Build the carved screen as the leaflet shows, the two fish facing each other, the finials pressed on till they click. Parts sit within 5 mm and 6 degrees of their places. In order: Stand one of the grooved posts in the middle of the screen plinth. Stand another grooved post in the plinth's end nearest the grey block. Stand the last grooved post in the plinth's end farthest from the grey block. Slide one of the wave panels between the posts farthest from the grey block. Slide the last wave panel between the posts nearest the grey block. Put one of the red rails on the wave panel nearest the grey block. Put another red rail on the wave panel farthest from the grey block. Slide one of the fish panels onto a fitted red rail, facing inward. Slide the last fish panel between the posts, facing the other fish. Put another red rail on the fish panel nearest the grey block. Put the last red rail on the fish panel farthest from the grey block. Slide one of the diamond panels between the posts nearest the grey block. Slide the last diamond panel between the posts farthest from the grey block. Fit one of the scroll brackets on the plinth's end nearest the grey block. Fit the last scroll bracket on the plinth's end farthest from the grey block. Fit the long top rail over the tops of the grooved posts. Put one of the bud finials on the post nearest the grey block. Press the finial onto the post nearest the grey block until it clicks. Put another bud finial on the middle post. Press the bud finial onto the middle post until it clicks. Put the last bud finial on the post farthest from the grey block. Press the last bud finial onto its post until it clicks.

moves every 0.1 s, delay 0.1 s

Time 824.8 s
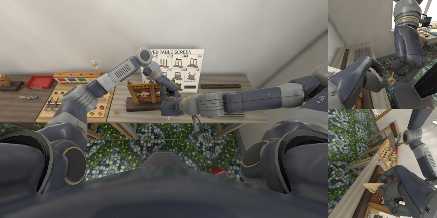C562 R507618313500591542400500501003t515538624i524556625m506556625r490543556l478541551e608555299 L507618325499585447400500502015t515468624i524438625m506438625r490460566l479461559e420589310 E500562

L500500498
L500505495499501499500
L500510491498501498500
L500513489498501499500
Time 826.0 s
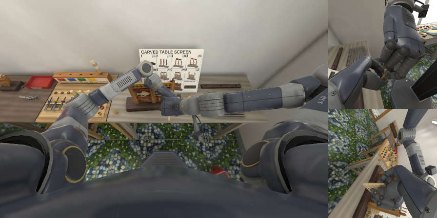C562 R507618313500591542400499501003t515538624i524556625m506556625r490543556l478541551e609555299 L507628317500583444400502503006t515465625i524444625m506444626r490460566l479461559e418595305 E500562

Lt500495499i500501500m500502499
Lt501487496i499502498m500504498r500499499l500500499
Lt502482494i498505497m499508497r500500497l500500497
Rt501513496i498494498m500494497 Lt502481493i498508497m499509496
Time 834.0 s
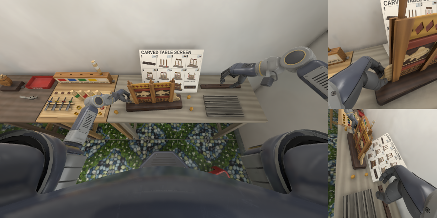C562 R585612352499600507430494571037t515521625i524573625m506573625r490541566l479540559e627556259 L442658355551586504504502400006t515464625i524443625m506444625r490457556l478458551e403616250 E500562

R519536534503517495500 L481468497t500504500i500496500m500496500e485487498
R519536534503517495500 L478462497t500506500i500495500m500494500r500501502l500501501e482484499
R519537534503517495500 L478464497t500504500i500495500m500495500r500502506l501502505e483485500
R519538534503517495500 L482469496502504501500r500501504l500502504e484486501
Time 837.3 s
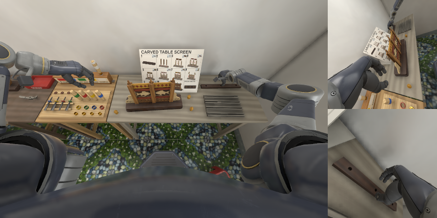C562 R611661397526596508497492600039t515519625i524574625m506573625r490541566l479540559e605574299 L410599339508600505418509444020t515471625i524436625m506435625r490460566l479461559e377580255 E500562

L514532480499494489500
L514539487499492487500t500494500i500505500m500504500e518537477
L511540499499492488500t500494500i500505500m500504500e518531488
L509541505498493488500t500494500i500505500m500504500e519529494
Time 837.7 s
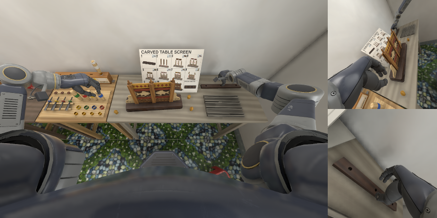C562 R611660397526596508497492600039t515519625i524574625m506573625r490541566l479540559e605574300 L416613335522597505425520437009t515464625i524441625m506440625r490460566l479461559e382592247 E500562

R500500499 L508541508498493488500t500494500i500505500m500505500e521528497
L506541511498492488500t500495499i500506500m500505500e520525501
L506542515499492488500m500505500e519522506
L505542519499493488500t500499499i499502499m500502500
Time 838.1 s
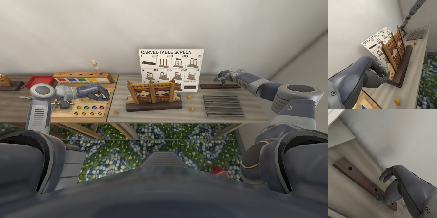C562 R611661397526596508497492600039t515519625i524574625m506573625r490541566l479540559e605574299 L419631339539592505438531428000t515458624i524448626m506446625r490460566l479461559e391604245 E500562

L504542521499493488500t501495499i499503499m500501499
L503543523499492488500t501488496i498505497m500504497r500500497l500500498
L504541522499493489500t501495499i499503499m500501499l501500497
L503534517499494491500r500500497e508505520
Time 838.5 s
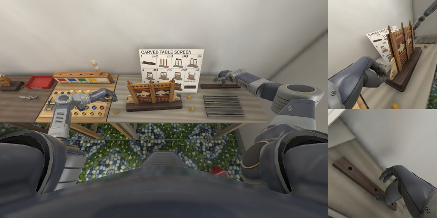C562 R611661397526596508497492600039t515519625i524574625m506573625r490541566l479540559e605574299 L422652350557582509454540421000t515456624i524449625m506447625r490460563l479460558e400613254 E500562

L502524512499495494500r500500497l500500498
L500512506500497497500r500499498l500499498
hold
L500499499
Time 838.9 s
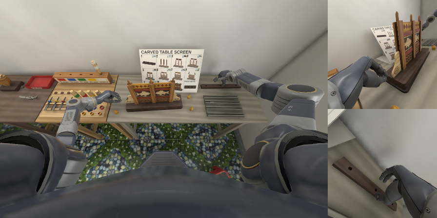C562 R611661397526596508497492600039t515519625i524574625m506573625r490541566l479540559e605574299 L423659354562578511460542418000t515456624i524449626m506447625r490459561l479460555e402614258 E500562

hold
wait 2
L499499499
L498498499
hold
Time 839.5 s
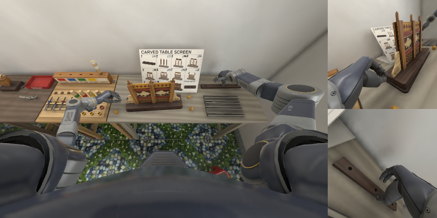C562 R611661397526596508497492600039t515519625i524574625m506573625r490541566l479540559e605574299 L423658354561578511460542418000t515456624i524449626m506447625r490459561l479459555e402614258 E500562

hold
hold
L505506500
L509512500500501500500
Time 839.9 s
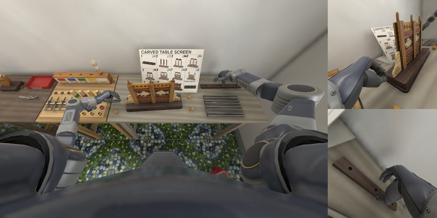C562 R611661397526596508497492600039t515519625i524574625m506573625r490541566l479540559e605574299 L423658354561578511460542419000t515456624i524449626m506447625r490459561l479459555e402614258 E500562

L511513500
L511509500
L510504500
L509501499
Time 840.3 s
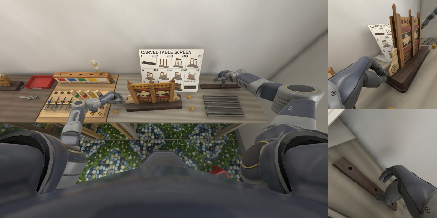C562 R611661397526596508497492600039t515519625i524574625m506573625r490541566l479540559e605574299 L427663355561578510460542419000t515456624i524449626m506447625r490459561l479459555e404615259 E500562

L508499499
L507499500
L505499500
L504500499
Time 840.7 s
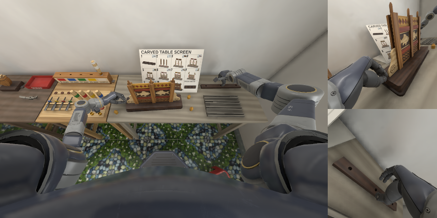C562 R611661397526596508497492600039t515519625i524574625m506573625r490541566l479540559e605574299 L431663355561578510460542419000t515456624i524449626m506447625r490459561l479459555e406617259 E500562

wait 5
L501500499
hold
hold
R499509498 L494493498t501497499i500501500
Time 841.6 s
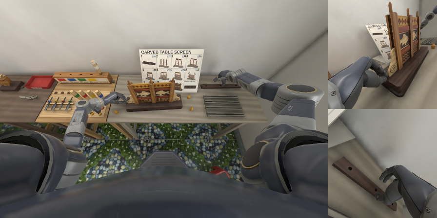C562 R611661397526596508497492600039t515519625i524574625m506573625r490541566l479540559e605574299 L431664355561578510460542419000t515457624i523449625m506447625r490459561l479459555e406617258 E500562

R499519498 L486484497500501501500
R499521499 L483473495501502504500i500502499e484490495
R499518499t500506500i500496500m500496500 L485463493501504508500t501496499i499503499e481486492
R499513498m500495500 L486454489502507511500e478482492
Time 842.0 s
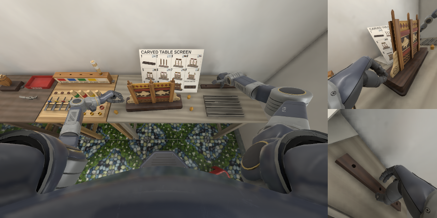C562 R611667397526596508497493600039t515519625i524574625m506573625r490541566l479540559e602579300 L427657354559580510457542420000t515457624i524449626m506447625r490459561l479459555e402614257 E500562

R499508498t500506500i500496500m500495500 L487448487502509514500e475478493
R500504498t500502500i500501500m500499500 L488446486502509515500e473474496
Rt501507499i500498500m500497499 L489445486502510516500e473470499
Rt502514497i499495499m500494498r500500497l500500498 L489446486502510516500e474467502
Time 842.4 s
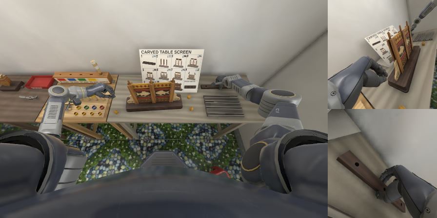C562 R611672397526596508497492600032t515524625i524571625m506570626r490541566l479540559e599583301 L419633348540591506438532428000t515456624i524448626m506447625r490459561l479459555e389602253 E500562

Rt502518495i499492498m500491497 L489446486502510515500e476464504
Rr500500497l501500497 L488446486502510515500e478462506
Rt501517495i499491498m500489496r500500497 L489448487501509515500e480462507
Rl501500498 L492457489501507512500e485468506
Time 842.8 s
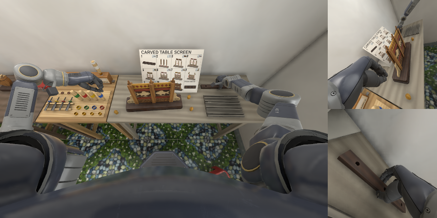C562 R611672397526596508497492600029t515526624i523570625m506570625r490541562l479540556e599583301 L413610342518598504422517439000t515456624i524448626m506447625r490459561l479459555e379586254 E500562

Rr500500497l500500498 L494469491501506509500e491476505
R500500499 L496484495e496487503
Rm499490497r500501497l500500498 L499495498500501501500
hold
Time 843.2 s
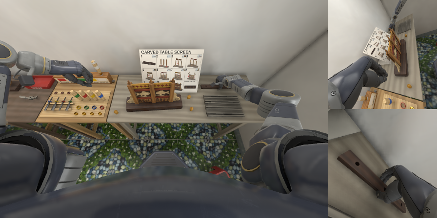C562 R611672397526596508497492600029t515525624i523570625m506569625r490541559l479540554e599583301 L410599340507600505417508445000t515456624i524448626m506447625r490459561l479459555e377580255 E500562

Rt502518495r499501498l500501498
R500498498
R500488497
R500479493r500501499l500501499e515477497
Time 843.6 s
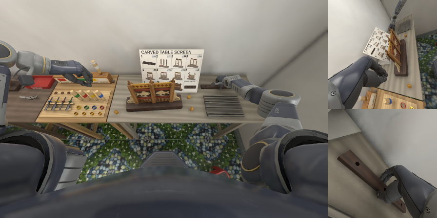C562 R611671397526596508496493600029t515525624i523570625m506569625r490542557l479541552e600581300 L410599340507600504417508445000t515456624i524448626m506447625r490459561l479459555e377579255 E500562

R502476478e527471486
R502480462e534476472
R502483453499500500500
R501484450
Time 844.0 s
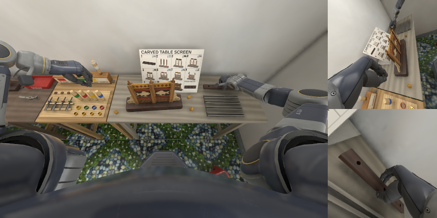C562 R612662383526596508496493600029t515525624i523570625m506569625r490542556l478542551e614571289 L410599340507600504417509445000t515456624i524448626m506447625r490459561l479459555e377579255 E500562

R497483453
R491481457
R484479462500499500500
R479477467e510491474
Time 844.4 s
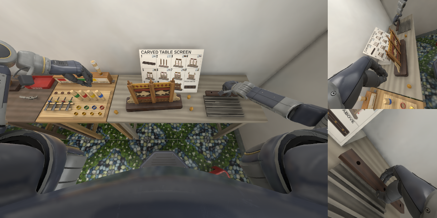C562 R608654365526596508496493600029t515525624i523570625m506569625r490542556l478542551e623570270 L410599340507600504417509445000t515456624i524448626m506447625r490459561l479459555e377580255 E500562

R474476472t500518496r500501500
R469475476
R464472480498500500500
R459471484e501489506
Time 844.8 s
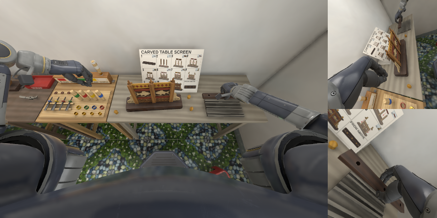C562 R595643354526596508496493600029t515525625i523569625m506569625r490543556l478542551e625566264 L410599340507600504417508445000t515456624i524448626m506447625r490459561l479459555e377579255 E500562

R457471486e499491512
R457470486500499500500e497493515
R456471486e495492521
R456470486499500500500e494492526
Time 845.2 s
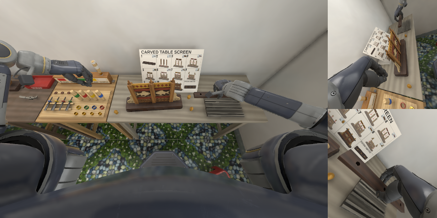C562 R579632349526596508495494600029t515525625i523569625m506569625r490543556l478542551e625564267 L410599340507600504417508445000t515456624i524448626m506447625r490459561l479459555e377579255 E500562

R457470486e490492531
R457471486e486492535
R457471486499499500500e483492537
R457471486e480491539
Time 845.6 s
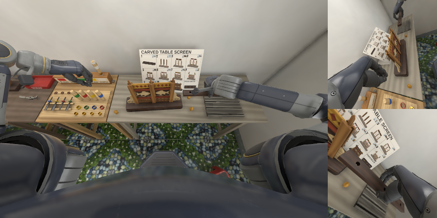C562 R560619343526596507495494600029t515525625i523569625m506569625r490543556l478542551e621560280 L410599340507600504417508445000t515456624i524448626m506447625r490459561l479459555e377579255 E500562

R458471486
R457471486
R457470486
R458471486499500500500t500518495i500493499e458483540 Le500499501
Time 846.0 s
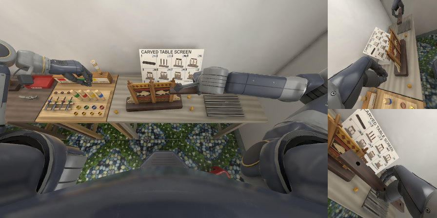C562 R540606338526596506494495600029t515525625i523569625m506569625r490543556l478542551e610556298 L410599340507600504417508445000t515456624i524448626m506447625r490459561l479459555e377579255 E500562

R458471486e456464534
R458472487e453451526
R458476491e453451518
R459481495499499500500e456468514
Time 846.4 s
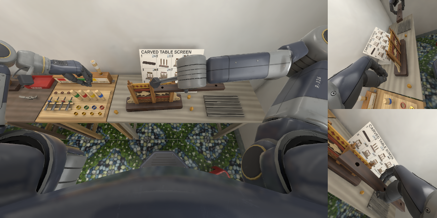C562 R519593332526596506494496600029t514525625i524569625m506569625r490543556l478542551e585538314 L411599340507600504417509445000t515456624i524448626m506447625r490459561l479459555e377579255 E500562

R461488501e458487513
R463494507e461498512
R464500514e464503510
R464506519e467507509
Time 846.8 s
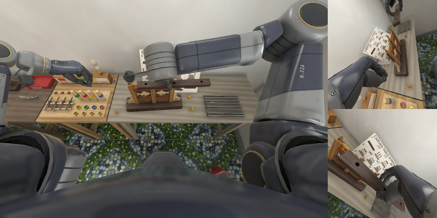C562 R504590334526596505493497600029t514525625i524569625m506569625r490543556l478542551e572534319 L411599340507600504417509445000t515456624i524448626m506447625r490459561l479459555e377579255 E500562

R465513524e468511508
R466518528e468512506
R467521531500499500500
R469521532
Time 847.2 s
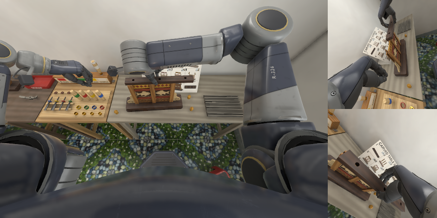C562 R487598347526596504493498600029t514525625i524569625m506569625r490543556l478542551e554540322 L411599340507600504417509445000t515456624i524448626m506447625r490459561l479459555e377579255 E500562

R476518527
R483513519
R492507509t502518495
hold
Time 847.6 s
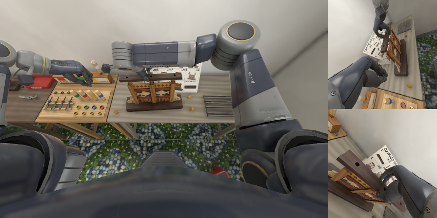C563 R478604356526596504493498600029t514525625i524569625m506569625r490543556l478542551e546544323 L411599340507600504417509445000t515456624i524448626m506447625r490459561l479459555e377579255 E500562

R502499499
hold
hold
hold
hold
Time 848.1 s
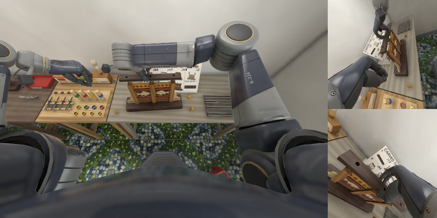C562 R478604356526596505493497600029t515525625i524569625m506569625r490543556l478542551e546545323 L411599340507600504417509445000t515456624i524448626m506447625r490459561l479459555e377579255 E500562

R502499499
hold
hold
hold
R501500500501500500500
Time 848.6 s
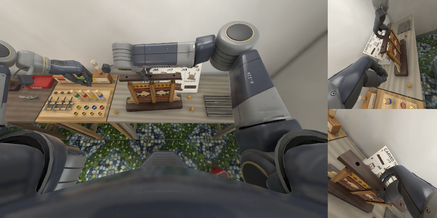C562 R478604357526596505493497600029t515525625i524569625m506569625r490543556l478542551e546545323 L411599340507600504417509445000t515456624i524448626m506447625r490459561l479459555e377579255 E500562

R501501500502500500500
R501502499502500499500
R501502499502499499500
R501504500
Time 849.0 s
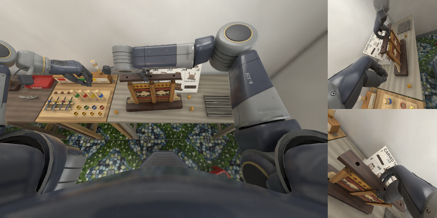C562 R478605357527596507492495600029t515525625i524569625m506569625r490543556l478542551e545545323 L411599340507600504417509445000t515456624i524448626m506447625r490459561l479459555e377579255 E500562

R501506500501500500500e498501500
R501506499e498501500
R501504498e498501500
R501502498
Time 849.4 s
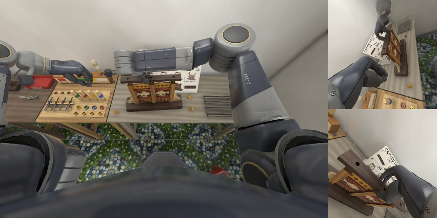C562 R478608357527596508492494599029t515525625i524569625m506569625r490543556l478542551e545546323 L411600340507600504417509445000t515456624i524448626m506447625r490459561l479459555e377579255 E500562

hold
hold
R502504499
R502509499
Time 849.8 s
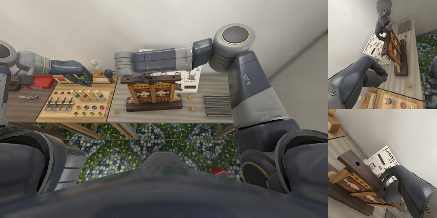C562 R478609357527596508492494599029t515525625i524569625m506569625r490543556l478542551e545547323 L411600340507600504417509445000t515456624i524448626m506447625r490459561l479459555e377579255 E500562

R501510499
R501509499
R501507499
R501504499
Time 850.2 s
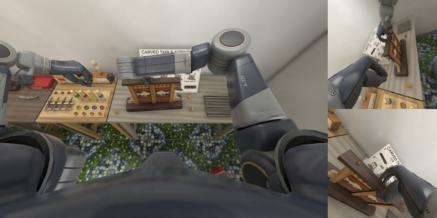C562 R479613357527596508492494599029t515525625i524569625m506569625r490543556l478542551e545549323 L411600340507600504417509445000t515456624i524448626m506447625r490459561l479459555e377579255 E500562

R501502499
R501500498
hold
hold
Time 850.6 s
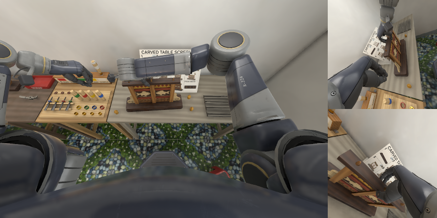C562 R478614357527596508492494599029t515526625i524569625m506569625r490543556l478542551e545550323 L411599340507600504417509445000t515456624i524448626m506447625r490459561l479459555e377579255 E500562

R501500499t501514497i499494499m500493498
Rt500505499i500498499m500497499
Rt500499500i500501500m500501500
Rt500498500i500502500m500502500
Rt500497500i500503500m500503500
Rt500496500i500504500m500504500
Rt500492500i500506500m500506500r500498503l500499501
Rt500494500i500504500m500504500r500499503l501498505
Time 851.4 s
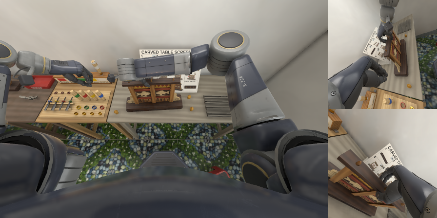C562 R478614357527596508492494599039t514521625i524574625m506574626r490543556l478542551e545550323 L411600340507600504417509445000t515456624i524448626m506447625r490459561l479459555e377579255 E500562

Rr500498506l500499504
Rt501500500r500500504l500499503
Rr500500504l500500502
Rr500500502
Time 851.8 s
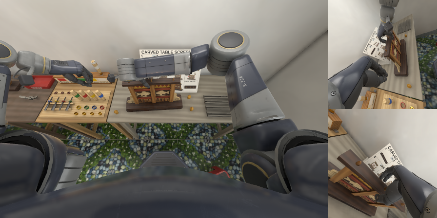C562 R478614357527596508492494599046t515516625i524577625m506577626r490541562l478540556e545550323 L411600340507600504417509445000t515456624i524448626m506447625r490459561l479459555e377579255 E500562

R501495499r500500502l501500502
R499480498r500500502
R499466496l500500502e500482498
R509471490499499501500r500499501e511482499
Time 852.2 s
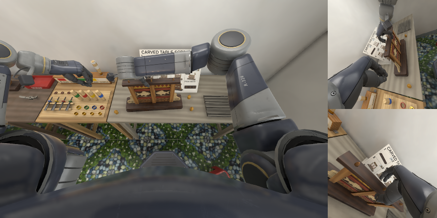C562 R478609357527596508492494599046t515516625i524577625m506577626r490541565l479539558e545546323 L411600340507600504417509445000t515456624i524448626m506447625r490459561l479459555e377579255 E500562

R522484484499498502500t500505500i500496500m500495500e526488500
R535495479499497503500t500506500i500495500e539494500
R543502475498496503500t500506500i500495500m500494500e547498498
R546506473498496503500t500502499i500499500m500499499e551501495
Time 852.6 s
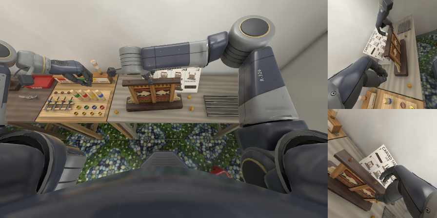C562 R488603350523597508488495599037t515521625i524573625m506573626r490540566l478540559e561542322 L411599340507600504417509445000t515456624i524448626m506447625r490459561l479459555e378579255 E500562

R546509474498496504500t500508498i499496499m500496498r500500499l501500499e552502490
R544514477497495504500t500503500i500498500m500498500r499500500l501499500e553505486
R543519482497495503500t500508499i500496500m500496500r500500499l501500499e552508482
R542524487498495503500t501512497i499494499m500494499r500500497l500500497e549512479
